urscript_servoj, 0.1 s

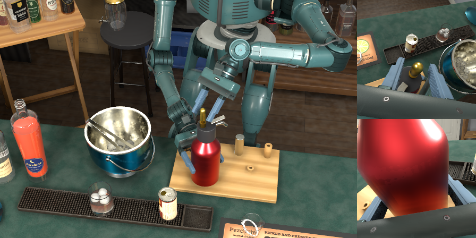R joints 26 -2 -35 75 -139 26 -29, 586 110 83, 66 71 -26, 73 -68 0, 90. L joints 90 38 -79 103 -121 68 49, 589 95 299, 67 -25 -70, -34 -94 1, 44. Torso joints 373. Base. Camera 1748 482 1467, -67 -27 -70, -36 93 -1
servoj([0.4590, -0.0387, -0.6186, 1.3037, -2.4235, 0.4486, -0.4986]) # right
rq_move(46) # right
servoj([1.5628, 0.6655, -1.3812, 1.7947, -2.1048, 1.1882, 0.8471]) # left
rq_move(154) # left
set_torso([0.373])
set_base([0.000, 0.000, 0.0000])

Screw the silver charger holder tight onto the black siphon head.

servoj([0.4608, -0.0393, -0.6187, 1.3020, -2.4213, 0.4507, -0.4975]) # right
rq_move(60) # right
servoj([1.5966, 0.6586, -1.3605, 1.7875, -2.0712, 1.2256, 0.8408]) # left
set_base([0.000, 0.000, 0.0001])
